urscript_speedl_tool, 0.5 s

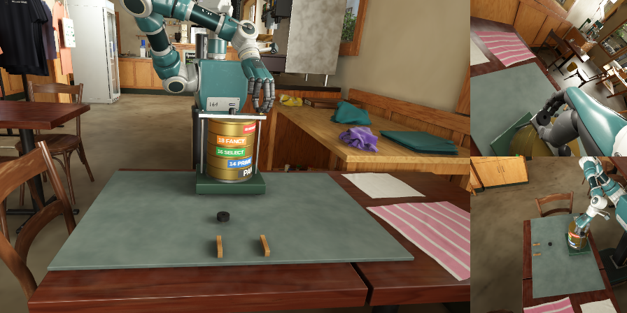R 83 146 894, -2 100 0, 47 1 -88, 30, tips 17 23 124, 25 70 126, 6 67 126, -10 42 56, -22 41 51. Base. Camera 412, 2 33 95, 100 -6 0

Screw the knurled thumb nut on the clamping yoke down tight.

speedl(in_tool([0.004, 0.001, 0.002, 0.00, -0.02, -1.76]), a=5)
rq_move(166)
set_thumb([0.000, 0.000, 0.000])
set_index([0.000, 0.003, -0.002])
set_middle([0.000, 0.005, 0.000])
set_ring([0.000, 0.000, 0.003])
set_little([0.000, 0.000, 0.000])
set_base([0.000, 0.000, 0.002])
